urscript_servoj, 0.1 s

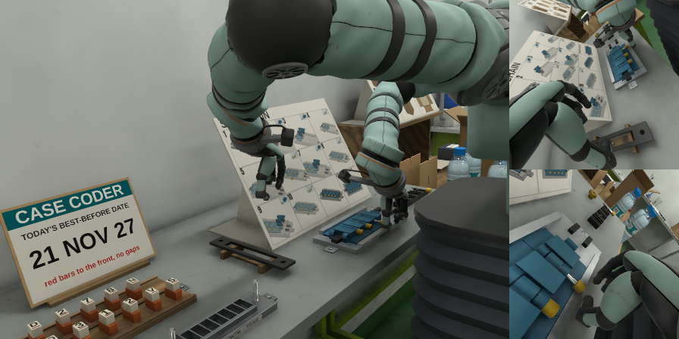R joints 81 8 -100 102 131 -128 -108, 262 -24 16, 2 0 -100, -4 -100 0, 12, tips 15 22 90, 14 56 91, 6 36 61. L joints 44 97 -55 127 124 -46 -29, 351 272 152, 0 -1 -100, -34 94 -1, 33, tips 13 -8 92, 13 -71 92, 5 -37 62. Torso joints 310. Base. Camera -141 850 395, 66 -71 -25, -74 -67 -5
servoj([1.4180, 0.1469, -1.7467, 1.7724, 2.2828, -2.2409, -1.8831]) # right
rq_move(219) # right
set_thumb([0.015, 0.022, 0.090]) # right
set_index([0.014, 0.056, 0.091]) # right
set_middle([0.006, 0.036, 0.061]) # right
servoj([0.7663, 1.6898, -0.9638, 2.2088, 2.1711, -0.8053, -0.5115]) # left
rq_move(150) # left
set_thumb([0.013, -0.008, 0.092]) # left
set_index([0.013, -0.071, 0.092]) # left
set_middle([0.005, -0.037, 0.062]) # left
set_torso([0.310])
set_base([0.000, 0.000, 0.0000])

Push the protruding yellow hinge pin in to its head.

servoj([1.4134, 0.1720, -1.7509, 1.7963, 2.2738, -2.2376, -1.8856]) # right
rq_move(220) # right
set_middle([0.005, 0.036, 0.062]) # right
rq_move(149) # left
set_thumb([0.013, -0.008, 0.093]) # left
